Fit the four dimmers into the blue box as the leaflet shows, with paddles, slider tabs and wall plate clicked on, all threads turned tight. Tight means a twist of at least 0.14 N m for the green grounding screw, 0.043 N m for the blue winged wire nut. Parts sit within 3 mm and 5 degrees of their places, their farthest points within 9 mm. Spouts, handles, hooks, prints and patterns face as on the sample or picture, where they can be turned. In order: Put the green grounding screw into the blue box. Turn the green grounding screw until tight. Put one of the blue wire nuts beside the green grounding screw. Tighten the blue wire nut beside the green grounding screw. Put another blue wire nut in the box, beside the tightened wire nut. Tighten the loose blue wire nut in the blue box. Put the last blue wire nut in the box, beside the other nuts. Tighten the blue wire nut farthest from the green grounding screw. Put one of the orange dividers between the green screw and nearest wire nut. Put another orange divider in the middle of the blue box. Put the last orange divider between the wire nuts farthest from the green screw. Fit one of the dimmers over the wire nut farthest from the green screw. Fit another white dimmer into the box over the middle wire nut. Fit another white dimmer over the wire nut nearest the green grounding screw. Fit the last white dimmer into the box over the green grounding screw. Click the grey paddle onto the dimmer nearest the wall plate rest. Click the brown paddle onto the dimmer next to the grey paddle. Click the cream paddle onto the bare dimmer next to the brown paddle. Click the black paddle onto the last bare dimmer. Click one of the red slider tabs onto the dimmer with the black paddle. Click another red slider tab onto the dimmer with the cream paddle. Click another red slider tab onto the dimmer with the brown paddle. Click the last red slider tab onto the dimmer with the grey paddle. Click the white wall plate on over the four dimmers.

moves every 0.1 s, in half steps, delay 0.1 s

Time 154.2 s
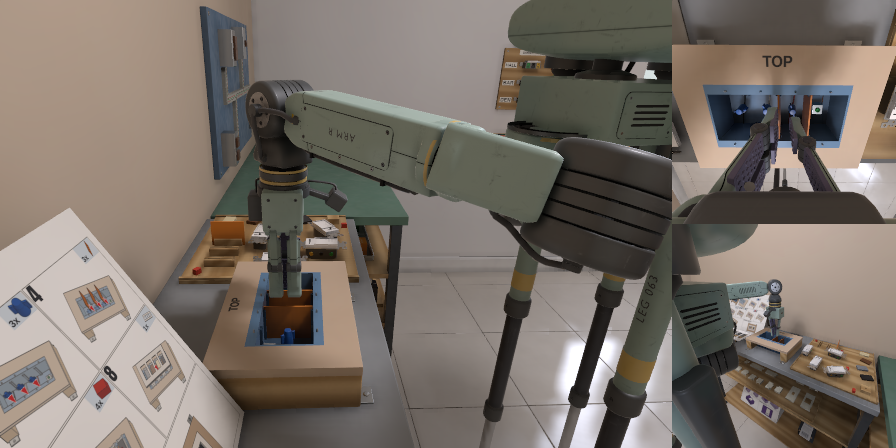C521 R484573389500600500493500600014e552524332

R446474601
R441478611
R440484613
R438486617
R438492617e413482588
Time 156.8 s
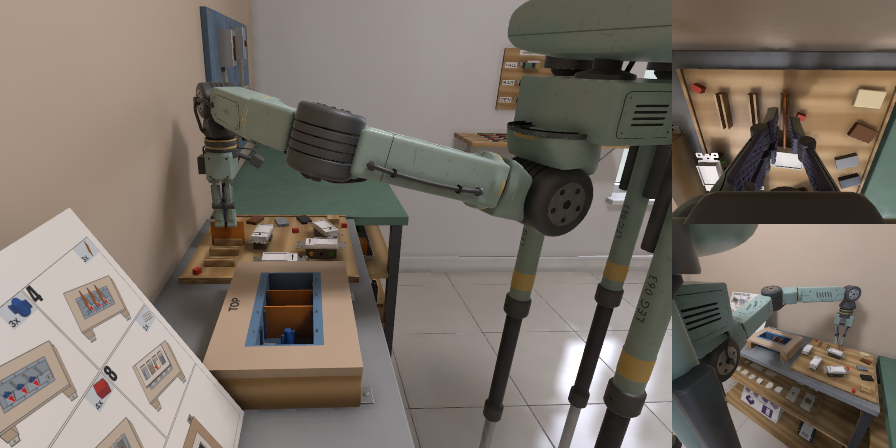C521 R443583465500600500493500600014e499526393

hold
hold
R500500500500500500486
hold
hold
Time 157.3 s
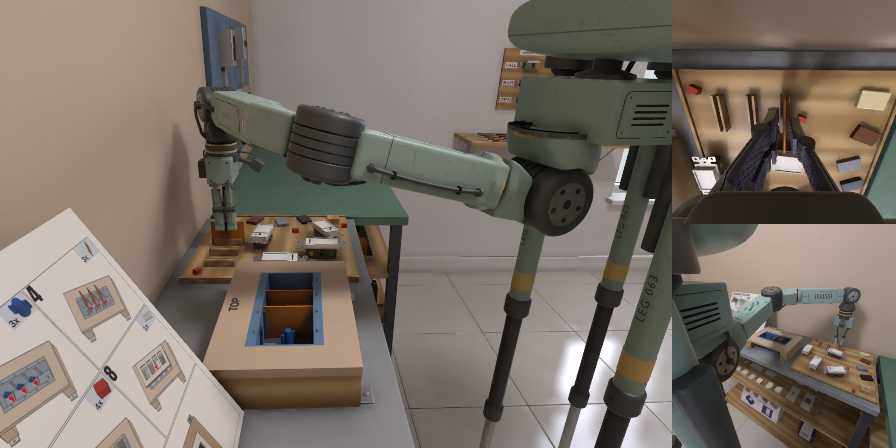C521 R443584465500600500493500600007e499527393

hold
hold
hold
hold
hold
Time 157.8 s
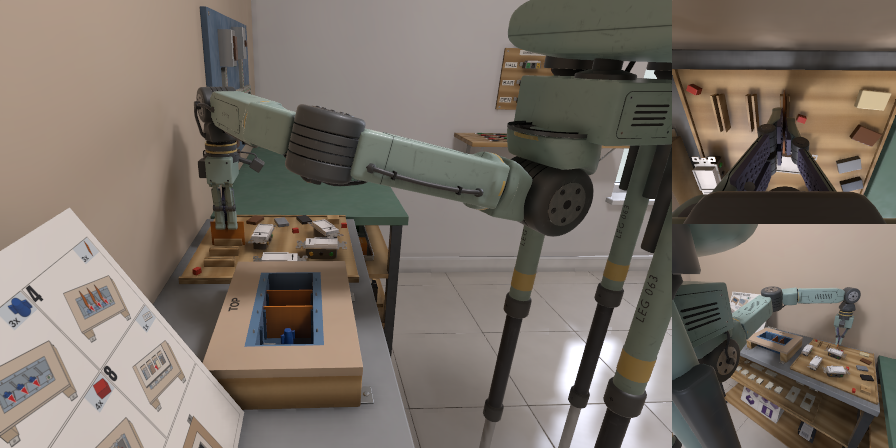C521 R443584465500600500493500600001e499527393

hold
hold
R500480500
R503460494
R511446475
R524448448
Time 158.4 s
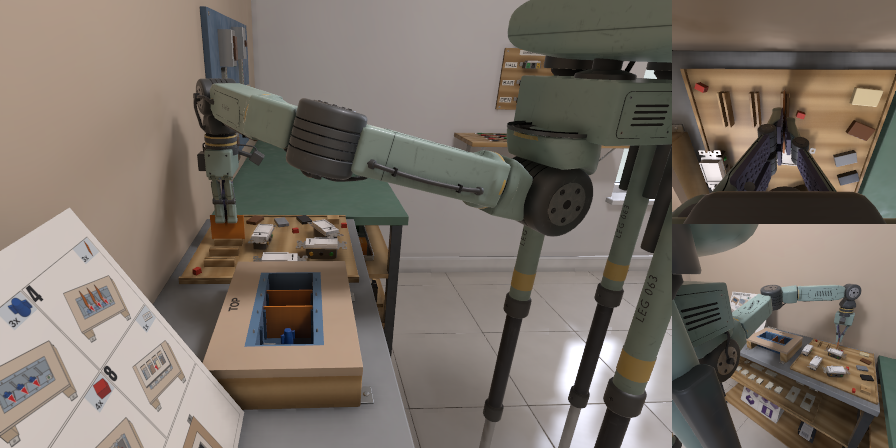C521 R444577463500600500493500600001e500523392

R539454417
R550456394
R556462383
R559468377e570478392
R557474376e577480399
